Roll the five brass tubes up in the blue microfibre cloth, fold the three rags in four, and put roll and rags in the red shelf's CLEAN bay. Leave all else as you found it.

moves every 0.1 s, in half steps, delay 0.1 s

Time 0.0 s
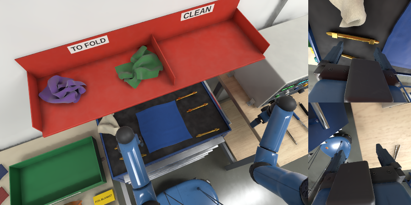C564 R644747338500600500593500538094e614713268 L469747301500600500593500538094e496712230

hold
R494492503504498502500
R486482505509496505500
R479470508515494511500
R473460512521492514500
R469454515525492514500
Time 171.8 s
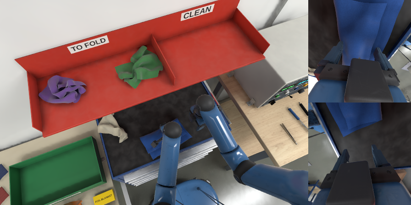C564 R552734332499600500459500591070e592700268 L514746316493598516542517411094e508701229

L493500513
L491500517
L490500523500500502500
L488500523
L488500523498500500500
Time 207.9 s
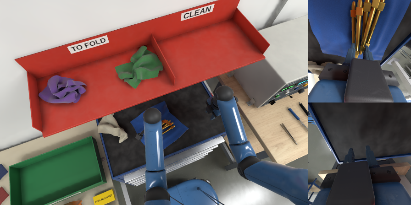C564 R573737344500600500458500591044e597700271 L496740320500600500557500418027e503697242

R430500478500494500531 L461488473
R428500478500492500500 L459492472
R428500480500492500500 L459494470
R428500480500492500500 L459494472
R428502480500494502500 L461494473
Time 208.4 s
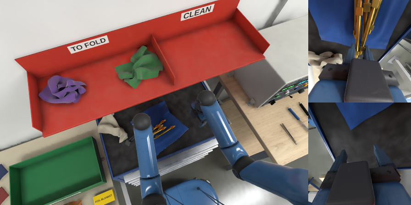C564 R553737339501600500452501588082e591699271 L485737312500600500557500418027e500698236

R428504480500494502500 L466494477
R428504482500494500500 L470496481
R428506482500494500500 L474498482
R426506484 L476500484
R426508484500496502500 L476500484
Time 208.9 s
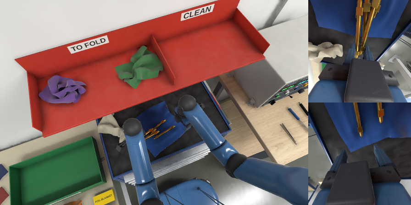C564 R533739333501600500447500585082e583697273 L477737306500600500557500418027e498700232

R426508484500494502500 L476498484
R426506484500494502500 L477498486
R430506484500496500500 L479498486
R442506485500496500500 L481500488
R457502490 L487500491
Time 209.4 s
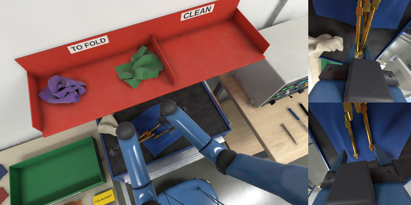C564 R513741329501600500444500583082e572692276 L470737302500600500557500418027e496700230

R478500496 L493498495
hold
hold
hold
hold
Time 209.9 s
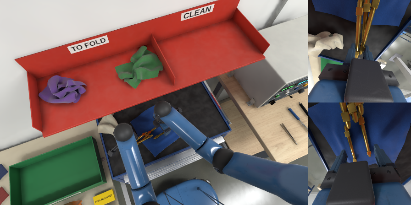C564 R508741328500600500443500582082e569691277 L469737301500600500557500418027e496700229

hold
hold
R500500498
hold
hold
hold
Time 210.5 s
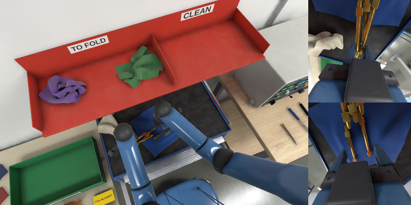C564 R508741328500600500443500582082e569691277 L469737301500600500557500418027e496700229

hold
hold
hold
hold
hold
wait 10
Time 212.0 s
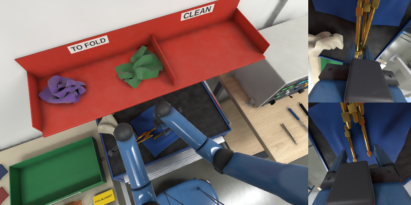C564 R508741328500600500443500582082e569691277 L469737301500600500557500418027e496700229

hold
hold
hold
hold
hold
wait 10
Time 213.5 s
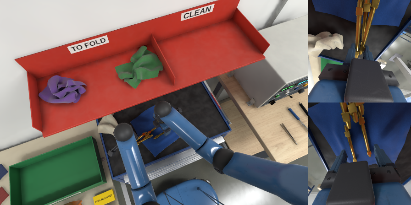C564 R508741328500600500443500582082e569691277 L469737301500600500557500418027e496700229

hold
hold
hold
hold
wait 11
R496508496500498500500
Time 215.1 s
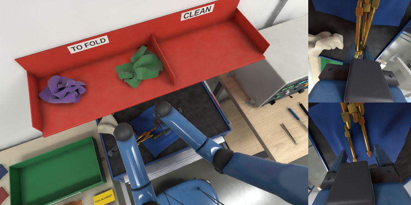C564 R508741328500600500443500582082e569691277 L469737301500600500557500418027e496700229

R493516495
R493518493500498500500
R491518493
R491518493500498500500
R493516493500496502500
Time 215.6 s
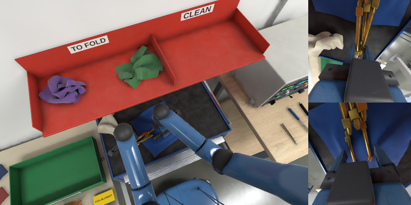C564 R506746327500600500442500581082e568691276 L469737301500600500557500418027e496700229

R495510494
R500502498500500500500
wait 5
R500500500500500500460
R500500500500500500460
R500498500500500500490
R500498498500500500490
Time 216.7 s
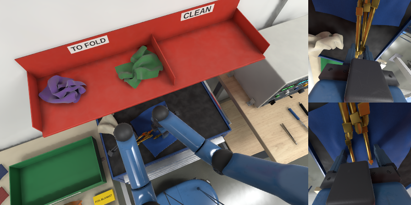C564 R506748326500600500441500580082e568691276 L469737301500600500557500418027e496700229

R500500498500500500460
R500500500500500500460
R500500500500500500460
R500500500500500500490
R500498500500500500474
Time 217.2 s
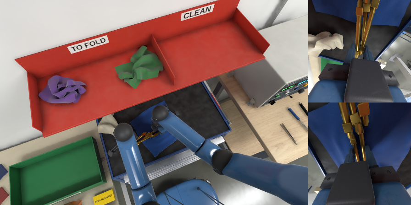C564 R506748326500600500441500580026e568691276 L469737301500600500557500418027e496700229

hold
hold
hold
hold
hold
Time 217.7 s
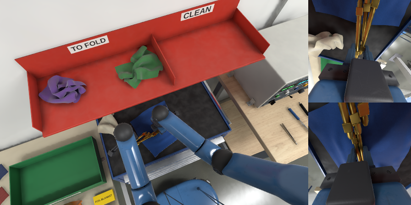C564 R506747326500600500441500580022e568691276 L469737301500600500557500418027e496700229

hold
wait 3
R504490500 L502500500
R508478501
R519474506 L506500503
R529476511 L511498507
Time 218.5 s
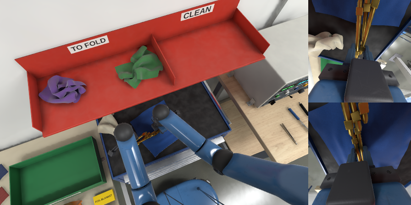C564 R507744327500600500441500580022e568691276 L469737301500600500557500418027e496700229

R544484518 L515498511
R554492523 L517500513
R556496523 L517500515
R556496523 L517500515
R556494525 L515500515
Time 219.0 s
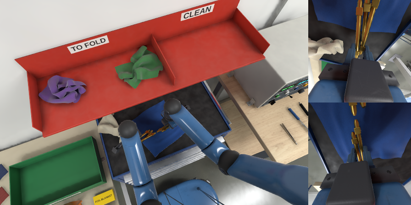C564 R520741332500600500441500580022e575694276 L473737305499600500557500418027e497700231

R556496523 L517500515
R554496523 L519498514
R554496523 L522500516
R546496520 L530502521502498500500
R538498517 L539502529502496500500
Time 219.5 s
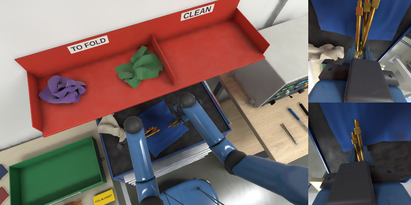C564 R535740339500600500441500580022e582696276 L479737309499600500557500418027e498699234

R533498515 L545502534500496498500
R531500515 L549504536500496498500
R527500516 L549504536502496500500
R527498514 L549506534502496500500
R523498512 L541512528500496498500
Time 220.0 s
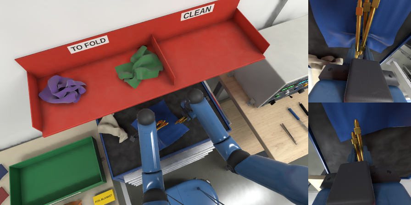C564 R544740343500600500441500580022e585696277 L492739319499600500561501420027e501697240

R519500508 L530518521
R510500505 L517522513
R504498502 L509522505
L502514500
hold
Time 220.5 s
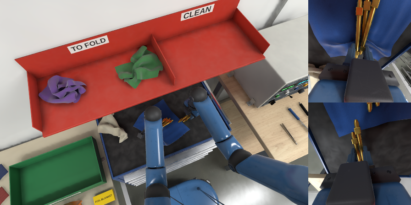C564 R547740345500600500441500580022e587697277 L498744323500600500562500421027e503695244

hold
hold
hold
hold
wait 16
R504500502 L493492493
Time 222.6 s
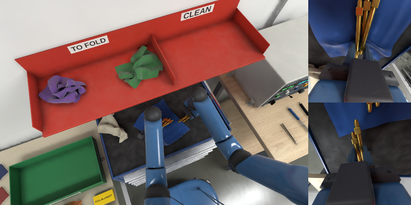C564 R547740345500600500441500580022e587697277 L498744323500600500562500421027e503695244

R508500503 L487484487
R515500507500502500500 L476482478
R521500508500504500500 L465482471
R525500508500506500500 L457488464
R527500510500508500500 L450492460
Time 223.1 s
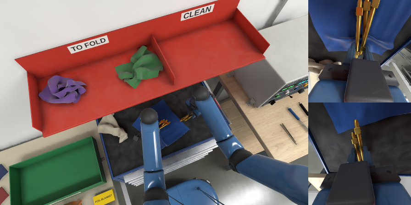C564 R551741347500600500442500581022e588697278 L493741319500600500562500421027e501697241

R527500510500510500500 L446496461
R525502510500510500500 L446496461
R523504510500508500500 L448498460500502500500
R521504508500508500500 L450498460500504502500
R517502507502508500500 L450500458500506502500
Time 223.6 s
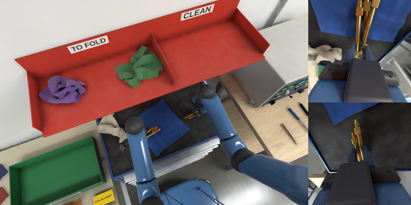C564 R558741350500600500449500586022e590697278 L478740308501600500561500421027e498700233

R512502503502506500500 L450500458500510500500
R510504503500506500500 L450500456500512500500
R510506505500506500500 L448498458500510502500
R512504505500506500500 L450500458500510500500
R512506503500508500500 L452502460500510500500
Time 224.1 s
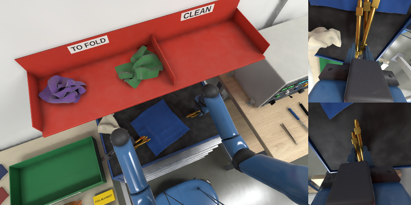C564 R561743351500600500455500589022e592697278 L464740296500600501554501416027e496701226

R510512503500506500500 L459510464498510502500
R510518503500504500500 L467518471
R508520501 L480522482500502500500
R504518502 L489522491
R502512500
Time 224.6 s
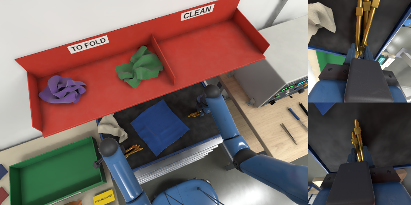C564 R564747352499600500459500591022e593697278 L454743288500600500548500412027e495702221

L500504500
hold
hold
hold
hold
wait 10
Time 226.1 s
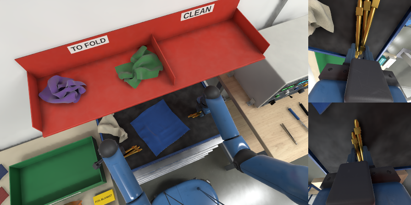C564 R564748352499600500459500591022e593698278 L453745287500600500548500412027e495702221

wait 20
L500498498500500500539
hold
hold
hold
hold
hold
hold
hold
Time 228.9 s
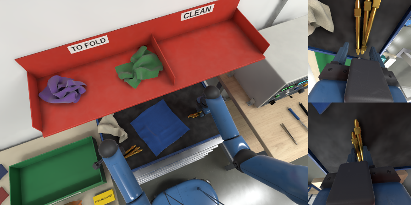C564 R564748352499600500459500591022e593697278 L453745287500600500548500412066e495702221

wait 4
L504494504
L510490505
L517488509
L523488512
L529490515
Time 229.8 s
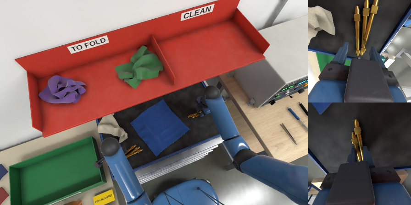C564 R564748352499600500459500591022e593698278 L456743289500600500548500412066e496702221

L534494517
L529498515
L521500512
L511500507
hold
